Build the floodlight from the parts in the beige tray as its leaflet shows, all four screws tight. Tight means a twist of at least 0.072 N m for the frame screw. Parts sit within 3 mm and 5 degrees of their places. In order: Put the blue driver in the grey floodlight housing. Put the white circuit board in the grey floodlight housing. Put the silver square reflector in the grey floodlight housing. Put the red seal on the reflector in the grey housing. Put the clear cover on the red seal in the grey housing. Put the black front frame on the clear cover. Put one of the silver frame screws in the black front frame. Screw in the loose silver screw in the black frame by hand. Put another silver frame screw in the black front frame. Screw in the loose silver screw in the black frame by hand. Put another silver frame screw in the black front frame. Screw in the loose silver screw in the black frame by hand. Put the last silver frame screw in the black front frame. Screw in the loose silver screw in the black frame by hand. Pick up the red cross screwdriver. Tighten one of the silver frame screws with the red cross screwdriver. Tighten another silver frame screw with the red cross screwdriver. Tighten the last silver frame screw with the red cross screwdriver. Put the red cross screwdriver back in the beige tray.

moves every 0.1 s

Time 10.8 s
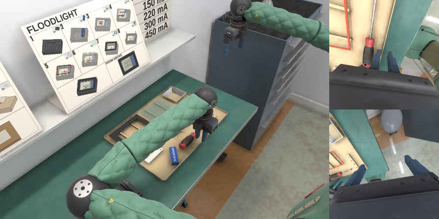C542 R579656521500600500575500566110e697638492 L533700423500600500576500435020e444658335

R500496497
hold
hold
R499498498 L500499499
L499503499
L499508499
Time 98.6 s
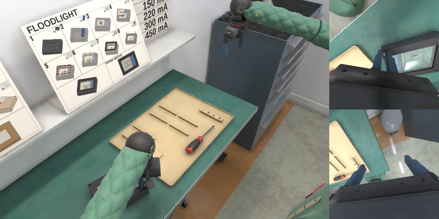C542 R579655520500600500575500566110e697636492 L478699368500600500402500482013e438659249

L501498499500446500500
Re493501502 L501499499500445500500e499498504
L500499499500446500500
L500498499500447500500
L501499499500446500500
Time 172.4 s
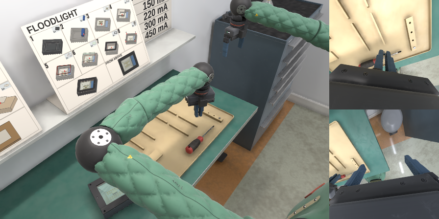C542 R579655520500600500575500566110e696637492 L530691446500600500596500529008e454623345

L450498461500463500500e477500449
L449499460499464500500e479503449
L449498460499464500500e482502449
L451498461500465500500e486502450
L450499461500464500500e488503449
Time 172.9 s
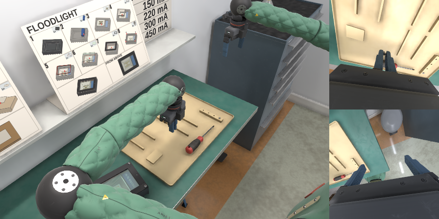C542 R579655520500600500575500566110e697637492 L501690425500600500554500584008e443621313

L451499462500464500500e490505451
L450498461500464500500e492506450
L451499461499465500500e494509453
L449499461499464500500e496509453
L450499462500465501500e499507456
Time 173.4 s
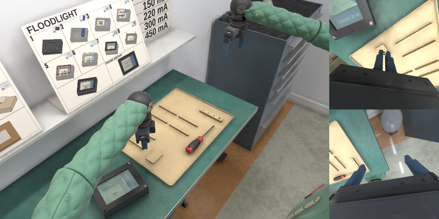C542 R579655520500600500575500566110e697637492 L474690404501600500488500599008e439624282

L450499461500464501500e500509456
L451498461500464500500e501512459
L451499461499465500500e503510462
L450499461499465501500
L455500465500468501500
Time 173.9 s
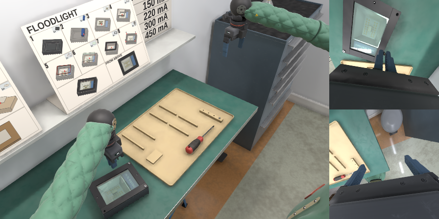C542 R579655520500600500575500566110e697637492 L445691383500600500427500569008e440630256

L462501471500472500500
L468502475499477500500e502508485
L476502481500483501500e502503491
L484501487500488501500
L492500492500493500500
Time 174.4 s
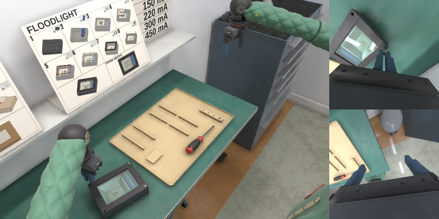C542 R579655520500600500575500566110e697637492 L429692371500600500406500535008e442634245

L497500497500497500500
hold
hold
L501498499
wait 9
L502499500
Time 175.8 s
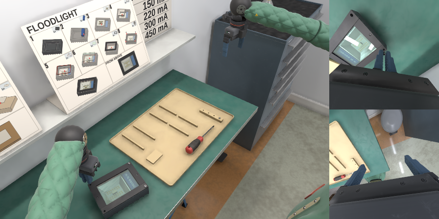C542 R579655520500600500575500566110e697637492 L428692370500600500406500533008e442635244

hold
hold
L501498500
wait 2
L501502500
L501507500
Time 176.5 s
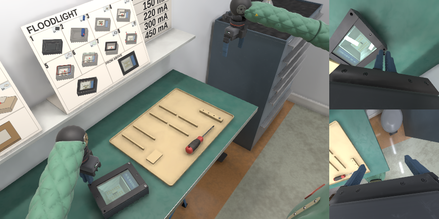C542 R579655520500600500575500566110e697637492 L429694371500600500406500533008e442635244

L501508500
L501507500
L501506499
L501506499
hold
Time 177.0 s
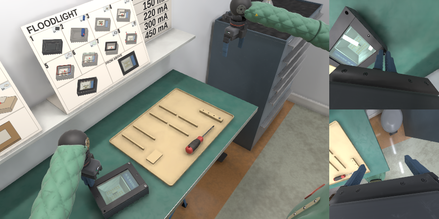C542 R579655520500600500575500566110e697637492 L429698371500600500406500533008e442636245

hold
hold
L501499500500523500500e498498507
L501499499500546500500
L501498499500554500500
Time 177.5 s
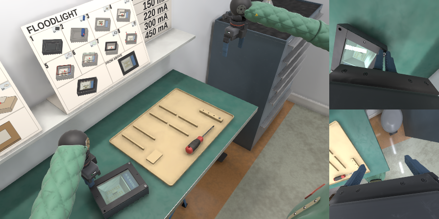C542 R579655520500600500575500566110e697637492 L429698371500600500429500570008e442636245

L501499499500555500500e498502506
L501498500500554500500
L501497500500554500500e498500505
L501497500501556500500
L501497500500555500500
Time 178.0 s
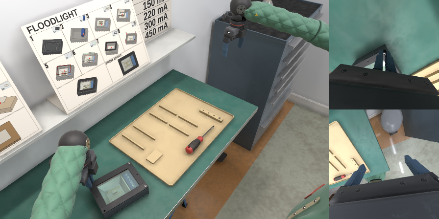C542 R579655520500600500575500566110e697637492 L429699371500600500526500597008e441638245

L501497499500554500500e498500507
L501497500500554500500
L501497499500554500500
L501497499500555500500e498502506
L501497500500554500500
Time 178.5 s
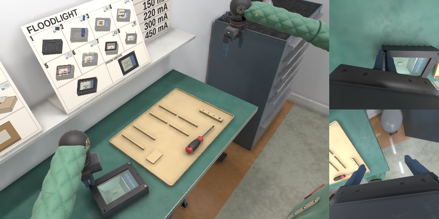C542 R579655520500600500575500566110e697637492 L429699371500600500596500527008e441639245

L501497500500555500500e498500505
L501497500500554500500
L501497499500554500500
L501497499500555500500e498501506
L502497500500555500500
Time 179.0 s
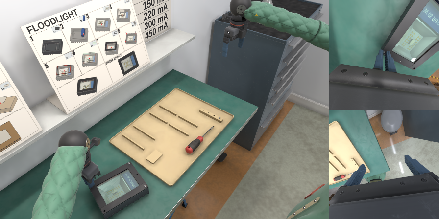C542 R579655520500600500575500566110e697637492 L429699371500600500571500430008e441641245

L502497500500555500500e498501506
L502497499500554500500
L502497499500555500500e498501506
L502497499500556500500
L502497500500555500500e498500506
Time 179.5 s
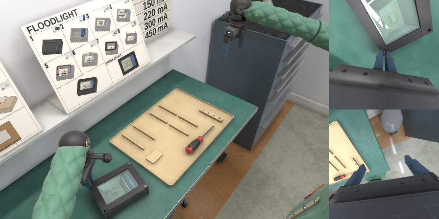C542 R579655520500600500575500566110e697637492 L428699371500600500476500403008e441642244

L502497500500554500500
L502498500500555500500
L502498499500555499500e498501506
L502497499500555499505
L502497499500538500500
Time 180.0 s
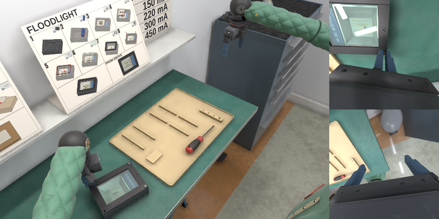C542 R579655520500600500575500566110e697637492 L429699371500600500405500469010e441643244

L501497500500516500500
L501498500500503500500
hold
L501499499500484500500e498498508
L501499499500462500500
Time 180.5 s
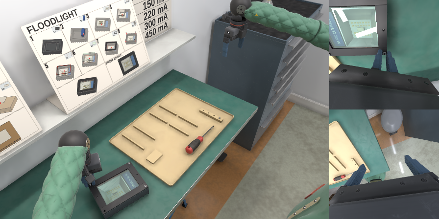C542 R579655520500600500575500566110e697637492 L429698371500600500409500459013e441643244

L501498500500449500500e498498508
L501499499500446500500
L501498499500446500500e499496506
L501499499500446500500
L501498500500446500500
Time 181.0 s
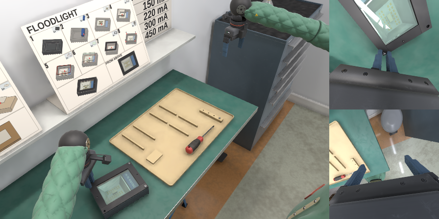C542 R579655520500600500575500566110e697637492 L429698371500600500486500401013e441642244

L501499500500446500500e498497508
L500498499500446500500
L501497499500446500500e498497508
L501499499500446500500
L501499500500446500500e498497509
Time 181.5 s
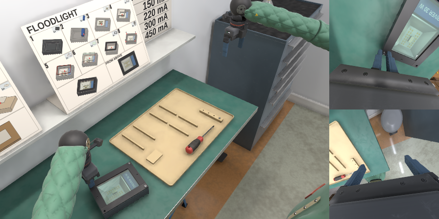C542 R579655520500600500575500566110e697637492 L429698371500600500577500437013e441641244

L501499500500447500500
L501498500500446500500e499495506
L501498499500446500500
L500498499500447500500
L500499499500447500500e498498508
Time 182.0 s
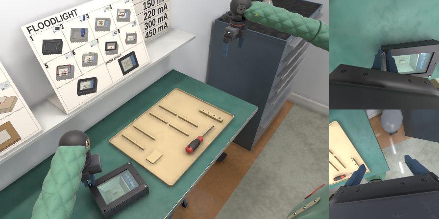C542 R579655520500600500575500566110e697637492 L429699371500600500594500533013e441640244

L501499499500447500500
L501498500500446500500e499495506
L501499499500446500500
L501497499500446500500
L501498499500447500500e499495506
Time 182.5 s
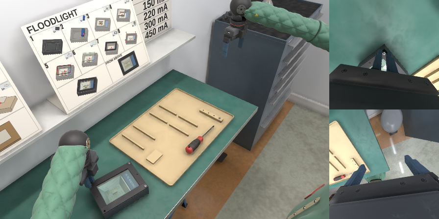C542 R579655520500600500575500566110e697637492 L429698371500600500521500598013e441639245

L501499500500446500500
L501498500500447500500
L501498499500448500500e498498507
L500499499500447500500
L501499500500447500500e499495505
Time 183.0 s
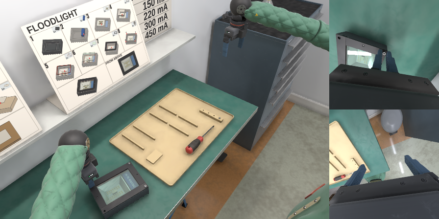C542 R579655520500600500575500566110e697637492 L429699371500600500427500569013e441637245

L501499499500447500500
L501497500500452501494
L501498500500472501500
L501499500500490500500
hold
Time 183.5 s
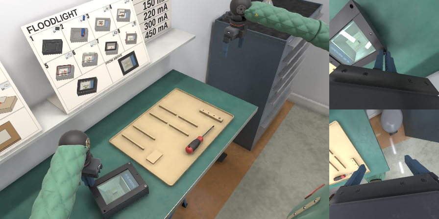C542 R579655520500600500575500566110e697637492 L429698371500600500402500519008e442636245

hold
L501499499500501500497
hold
hold
L501499499500522500500e499497505
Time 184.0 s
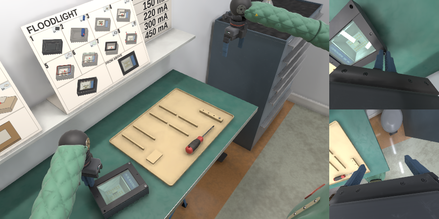C542 R579655520500600500575500566110e697637492 L429698371500600500403500524008e442636245

L501499499500545500500
L501499500500553500500
L501499500500554500500e498501505
L501499500500554500500
L501499500500553500500
